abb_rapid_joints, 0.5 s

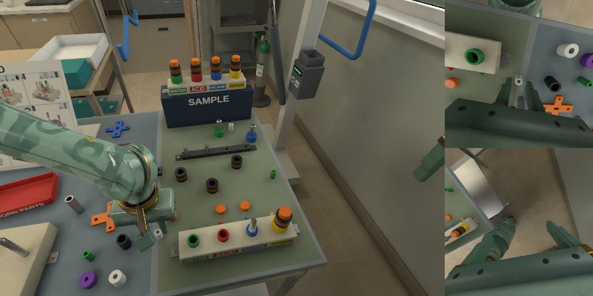R joints 98 74 -75 115 145 -131 90, 405 -369 1079, 0 0 -100, -1 -100 0, 110. L joints 110 40 -127 130 99 -73 122, 351 175 894, 0 0 -100, -22 98 0, 29. Torso joints 326. Base. Head 5 45. Camera 152 7 1364, 70 6 -71, 9 -100 0
T_ROB_R: MoveAbsJ [98.4,74.1,-75.4,115.3,144.8,-131.1,90.1], vmax, fine, tool0;
T_ROB_R: g_MoveTo 110.0;
T_ROB_L: MoveAbsJ [109.6,40.4,-126.6,129.5,98.7,-73.4,122.2], vmax, fine, tool0;
T_ROB_L: g_MoveTo 28.5;
Set_torso [325.9];
Set_base [0.0,0.0,0.0];
Set_head [5.0,45.0];

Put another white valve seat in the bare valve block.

T_ROB_L: MoveAbsJ [107.2,39.9,-127.0,128.2,96.0,-72.4,122.3], vmax, fine, tool0;
